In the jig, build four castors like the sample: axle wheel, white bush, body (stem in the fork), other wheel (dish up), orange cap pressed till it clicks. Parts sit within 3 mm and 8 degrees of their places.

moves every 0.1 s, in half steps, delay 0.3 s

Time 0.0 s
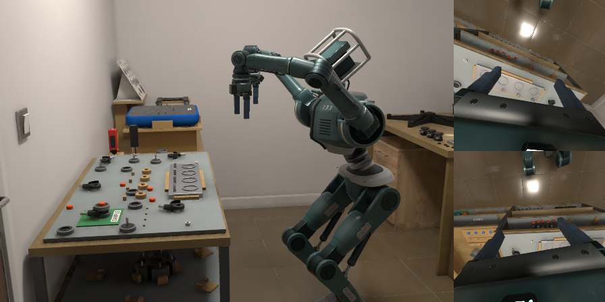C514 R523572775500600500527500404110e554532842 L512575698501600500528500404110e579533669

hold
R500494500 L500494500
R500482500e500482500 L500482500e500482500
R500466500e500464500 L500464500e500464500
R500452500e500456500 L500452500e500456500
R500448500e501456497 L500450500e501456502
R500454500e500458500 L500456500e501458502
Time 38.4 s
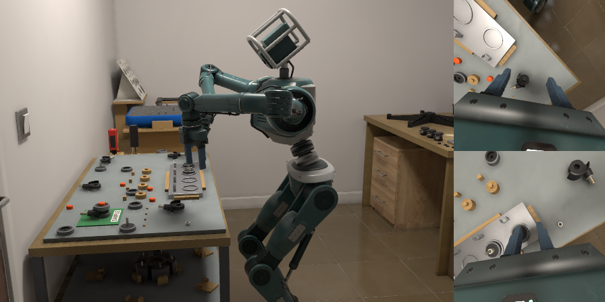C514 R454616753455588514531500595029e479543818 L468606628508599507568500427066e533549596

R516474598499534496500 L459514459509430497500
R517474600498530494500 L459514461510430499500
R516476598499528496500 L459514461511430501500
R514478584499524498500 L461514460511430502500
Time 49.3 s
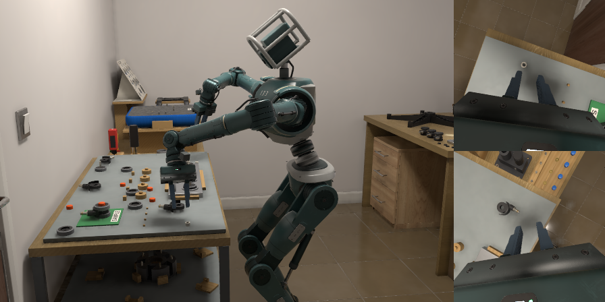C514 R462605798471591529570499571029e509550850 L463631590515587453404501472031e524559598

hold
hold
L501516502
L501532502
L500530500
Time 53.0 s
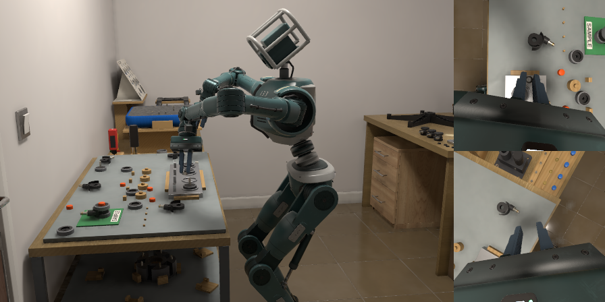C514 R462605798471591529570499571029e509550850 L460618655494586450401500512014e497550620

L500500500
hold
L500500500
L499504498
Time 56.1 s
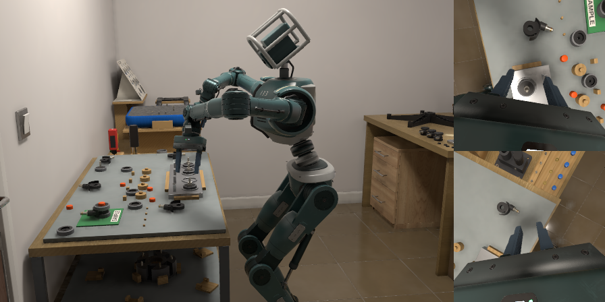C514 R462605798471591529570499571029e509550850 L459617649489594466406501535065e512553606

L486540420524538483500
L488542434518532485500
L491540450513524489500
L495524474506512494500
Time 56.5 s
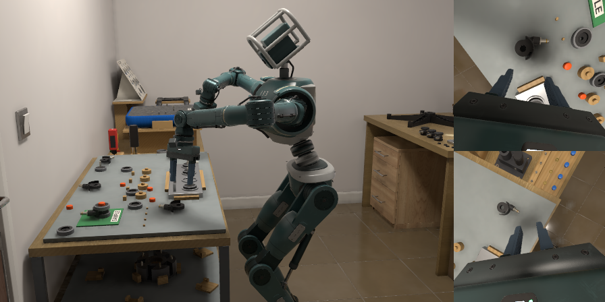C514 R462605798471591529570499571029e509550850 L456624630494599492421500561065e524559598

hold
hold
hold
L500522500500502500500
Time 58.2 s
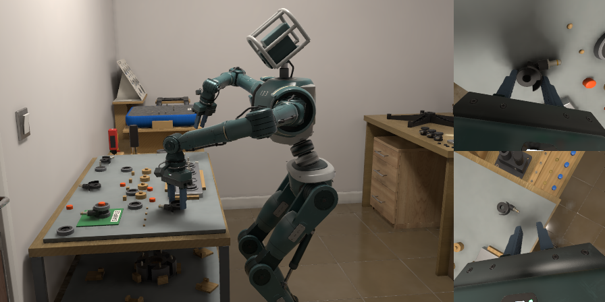C514 R462605798471591529570499571029e509550850 L455638622501600501431500572047e523564598

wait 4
L500476500
L502450506500498500500
L503434527501490504500e509476497
L507432551502482506500e504470501
L510438566502476506500e503478501
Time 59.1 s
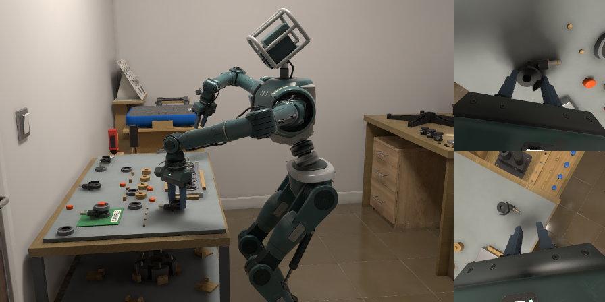C514 R462605798471591529570499571029e509550850 L455635622501600501431500572047e524562598

L511448576502474506500e497486503
L511458583503472508500e486482509
L513470587501470508500e480484511
L511490589501470508500e470486517
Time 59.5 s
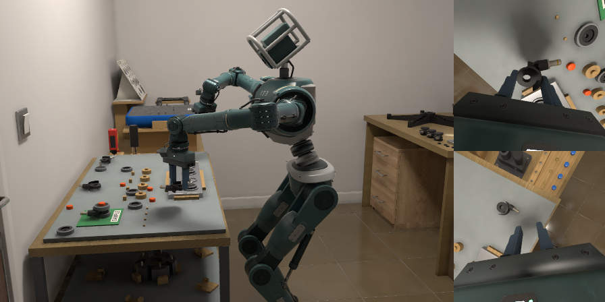C514 R462605798471591529570499571029e509550850 L456621633496600501421496561047e524557598

L511510589503472508500e463490521
L510526579502478506500e461498522
L510538562501484504500e462504524
L505546534501490504500
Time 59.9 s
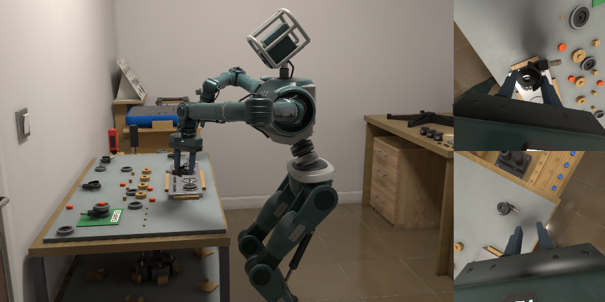C514 R462605798471591529570499571029e509550850 L459616652490599500410491542047e518554602

L501546510501496502500
L500530500
hold
hold
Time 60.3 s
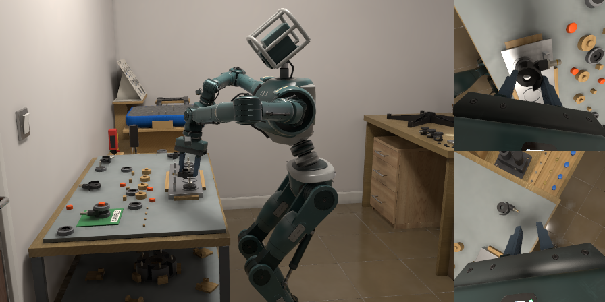C514 R462605798471591529570499571029e509550850 L461625663486599499406488533047e512556605

hold
L502504499
L503508501
L503508501
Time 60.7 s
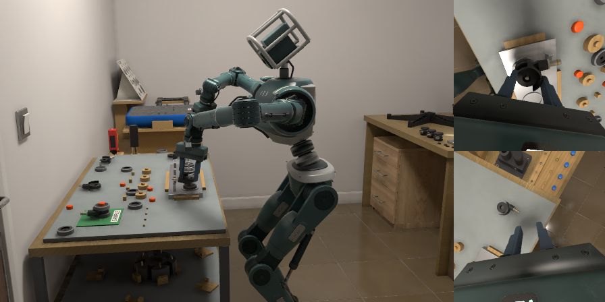C514 R462605798471591529570499571029e509550850 L461627663487599499406488533047e512557605

L500506500
L497504499
L496502499
L496504501500500494500
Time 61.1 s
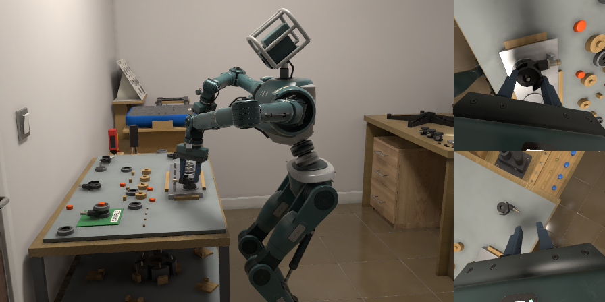C514 R462605798471591529570499571029e509550850 L461629663487599499406488532047e512558605

L498506501501500485500
L502510499502498482500
L504514499503498484500
L503510501501500489500
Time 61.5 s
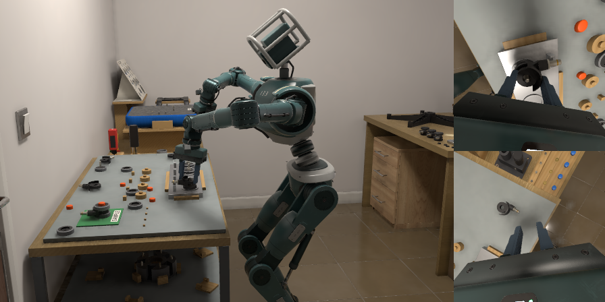C514 R462605798471591529570499571029e509550850 L460630663492600499406493533047e510558606

hold
L500502500500500500500
hold
L500500500500500500516
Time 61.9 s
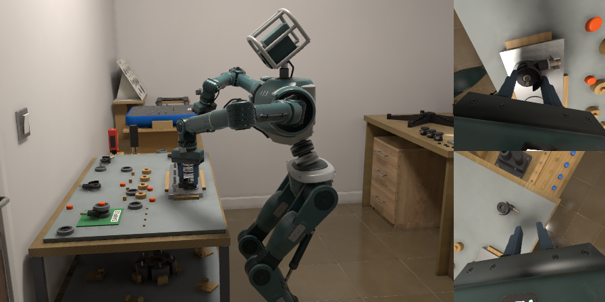C514 R462605798471591529570499571029e509550850 L461632663501600500405500532047e508559608

hold
hold
hold
hold
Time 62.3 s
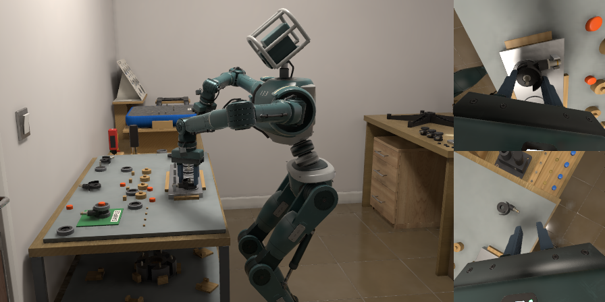C514 R462605798471591529570499571029e509550850 L461632663500600500405500532057e508559608

hold
L500472500500500500503
L496444495500502500500
L478434480500516500500
L458442464500532500500
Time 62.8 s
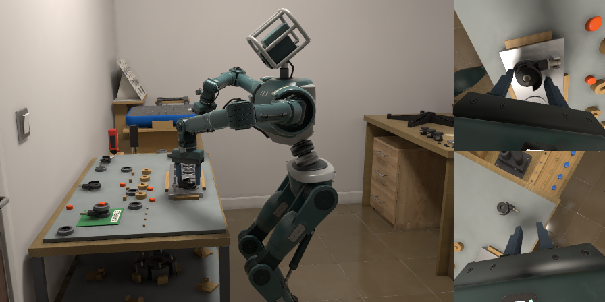C514 R462605798471591529570499571029e509550850 L461630663500600500405500532065e508558608

L438462449500546500500
L427484440500556500500
L425506435500562500500e480504515
L423520435500564500500
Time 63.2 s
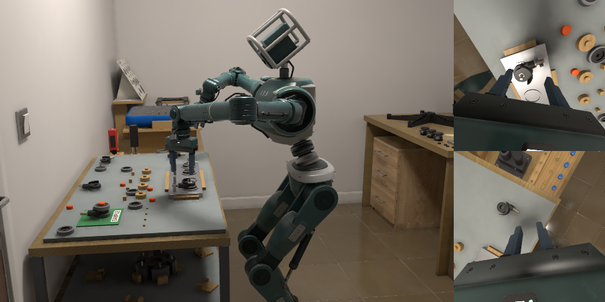C514 R462605798471591529570499571029e509550850 L452618656500600501414500552066e509555607

L424528437498564501500
L426534438499562503500
L426540438499560503500
L429544442498556501500
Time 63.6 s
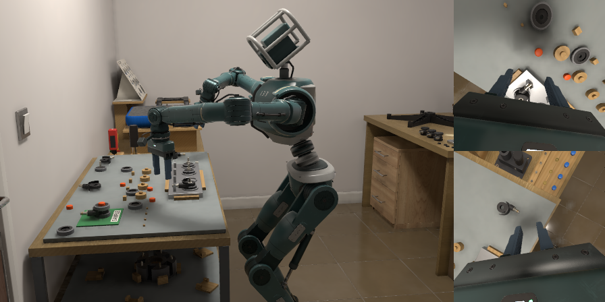C514 R462605798471591529570499571029e509550850 L436620642502600501447500585066e503557612

L447548455498542501500
L464550470499526503500
L482532485499514503500
L494512496
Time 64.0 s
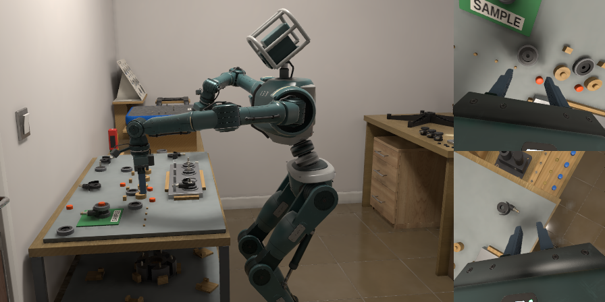C514 R462605798471591529570499571029e509550850 L421629631502600501484499599066e494564621

hold
hold
L498518501
L498534501
L498534501
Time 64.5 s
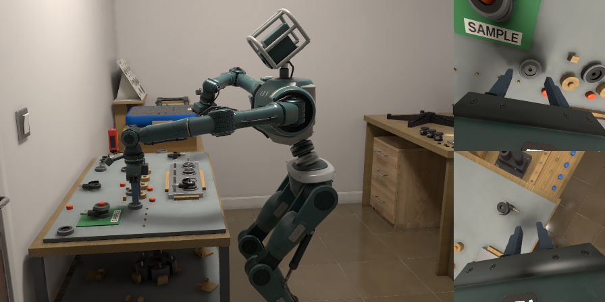C514 R462605798471591529570499571029e509550850 L419633629501600501490499600066e492567623

L500522500
hold
L500502500
hold
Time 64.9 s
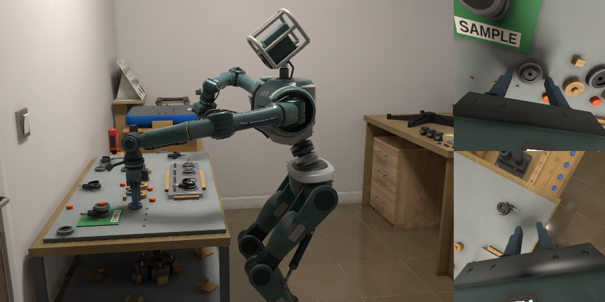C514 R462605798471591529570499571029e509550850 L419639629501600501490499599066e492570625

hold
L500500500500500500460
L500500500500500500460
L500500500500500500460
L500500500500500500460
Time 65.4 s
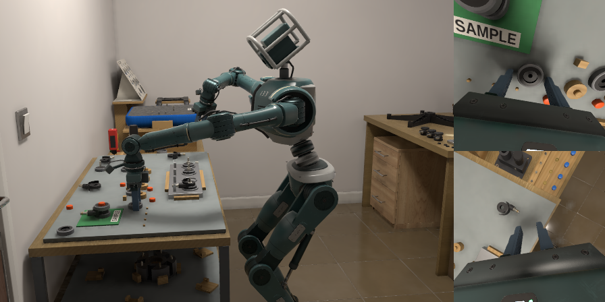C514 R462605798471591529570499571029e509550850 L419640629501600501490499599065e492571624

L500500500500500500460
L501500502500500500490
L501500502500500500490
L500500500500500500490
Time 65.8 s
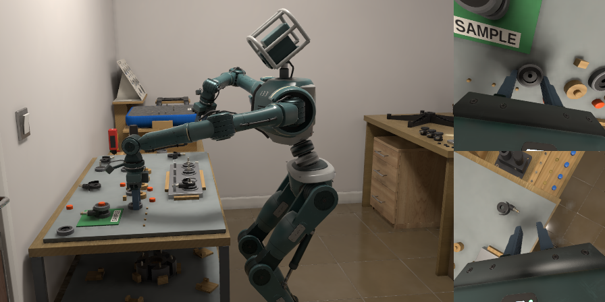C514 R462605798471591529570499571029e509550850 L419640629501600501490499599048e492571624

hold
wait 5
L500474500
L506448504
L525438519
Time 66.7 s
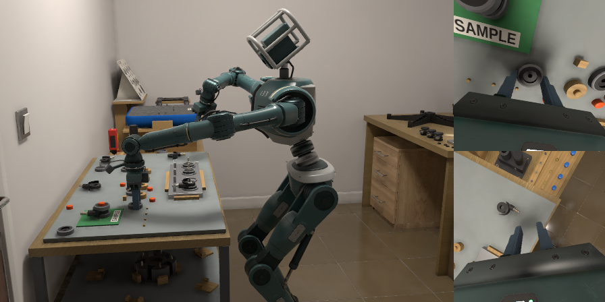C514 R462605798471591529570499571029e509550850 L419640629501600501490499599048e492571624

L548442536
L564452550
L572462556
L574468557e539472466
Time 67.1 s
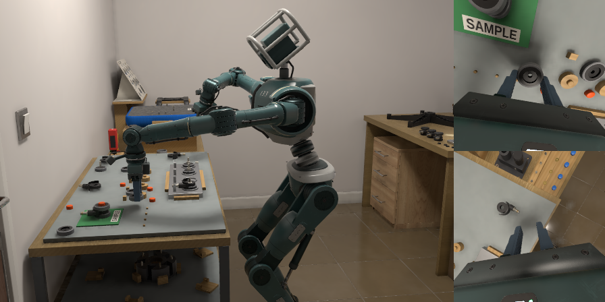C514 R462605798471591529570499571029e509550850 L423630632501600500490500599048e497563618

L575470559
L575474559
L578480560
L578492560
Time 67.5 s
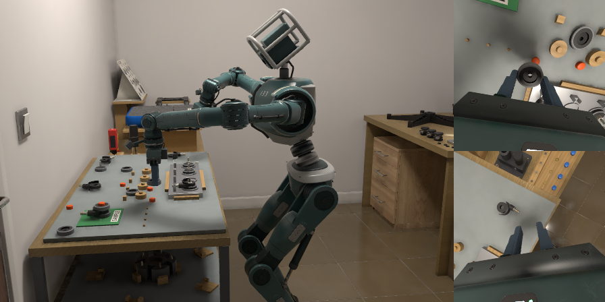C514 R462605798471591529570499571029e509550850 L438621643500600500490500599048e505557610

L575506559
L564522550
L546532537
L526522521
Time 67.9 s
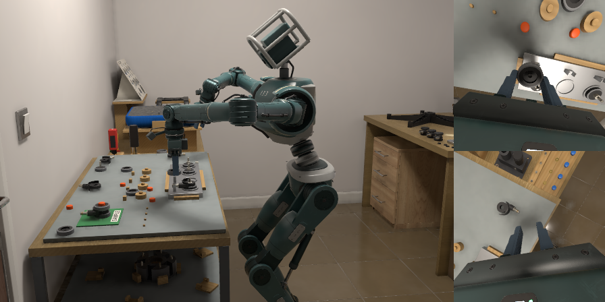C514 R462605798471591529570499571029e509550850 L455618656501600500490500599048e510556606

Le500496500
hold
hold
L499506498
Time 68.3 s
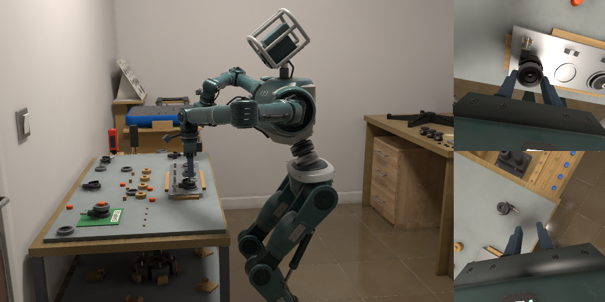C514 R462605798471591529570499571029e509550850 L463623663501600500490500599048e510557606

L501510497
L502514499
L503516501
L501522502
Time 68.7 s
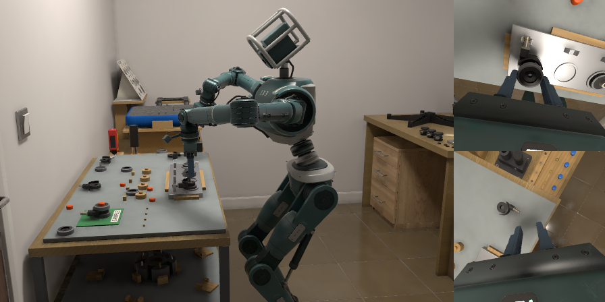C514 R462605798471591529570499571029e509550850 L463624663501600500490500599048e510557606

L500526500
L500518500
hold
L500502500
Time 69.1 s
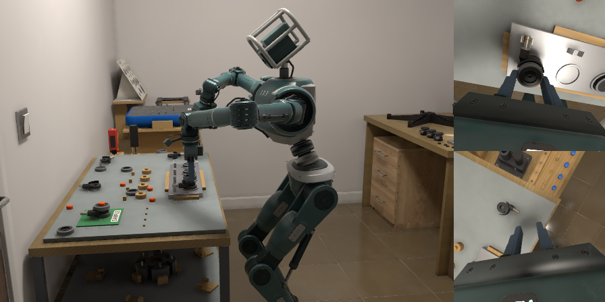C514 R462605798471591529570499571029e509550850 L464628663501600500490500599048e510559606

hold
L500502500502500499516
hold
hold
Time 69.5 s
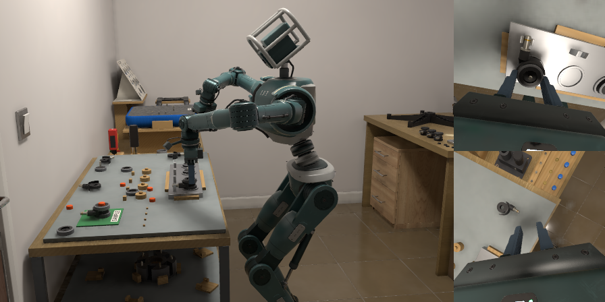C514 R462605798471591529570499571029e509550850 L464629663501600500490500599048e510559606

hold
hold
hold
L499472498500500500474
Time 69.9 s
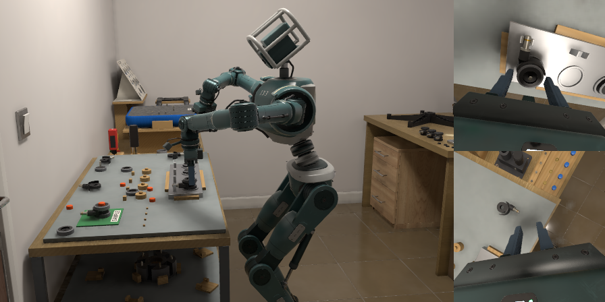C514 R462605798471591529570499571029e509550850 L464630663501600501490499599064e510560606

L494448496
L469444483
L442452467
L424470456
L418490452e474494522
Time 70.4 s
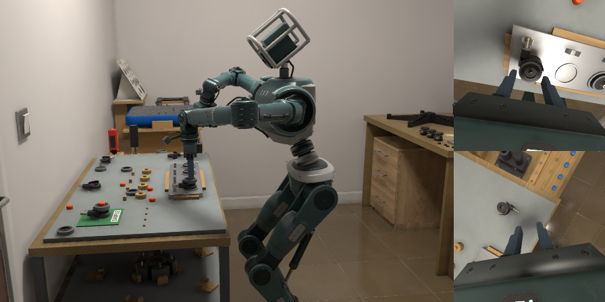C514 R463605798471591529570499571029e509550850 L461621661501600501490499599042e510557606

L418512452498500501500
L419528454
L426548457
L437560462
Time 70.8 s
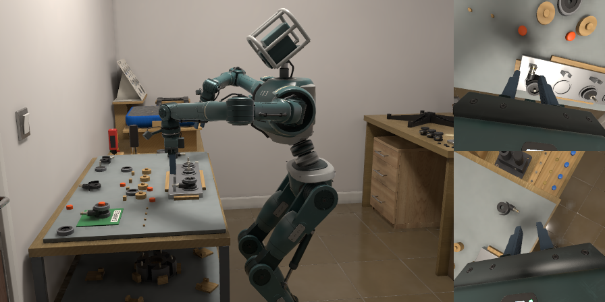C514 R462605798471591529570499571029e509550850 L444618651502600501490499599038e505556610

L459564474
L482560489
L495540497
hold
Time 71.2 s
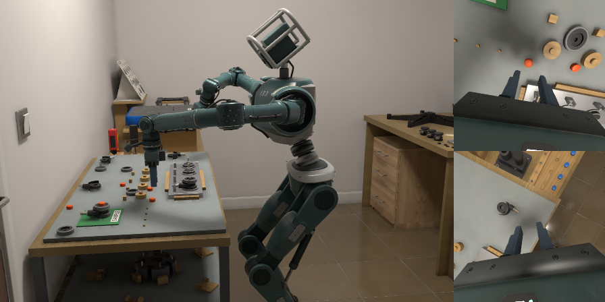C514 R462605798471591529570499571029e509550850 L430629644502600501490499599038e498562616

hold
hold
L500514500
L500528500
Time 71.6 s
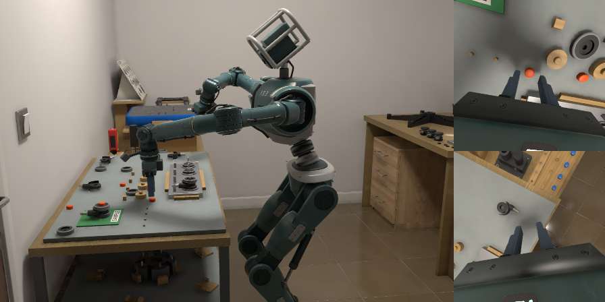C514 R462605798471591529570499571029e509550850 L429634643501600501490500599038e497565617

L500528500
L500518500
L500508500
hold
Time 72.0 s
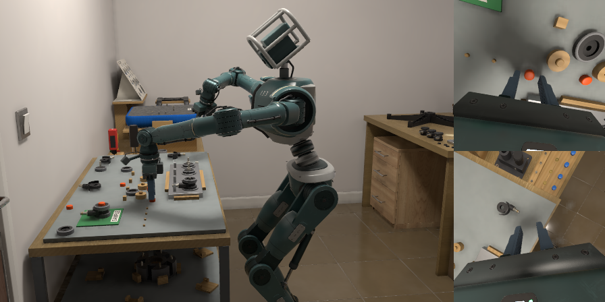C514 R462605798471591529570499571029e509550850 L429638643501600501490500599038e497567617

hold
L500500500500498500462
hold
hold
hold
